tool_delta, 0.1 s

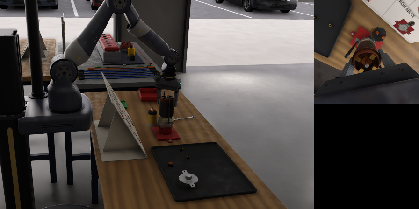R 74 619 1611, -1 100 0, -91 -1 42, 71. Base. Camera 783, 2 36 93, 100 -4 0

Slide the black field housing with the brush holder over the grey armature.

R500500504500500500490 B500500500
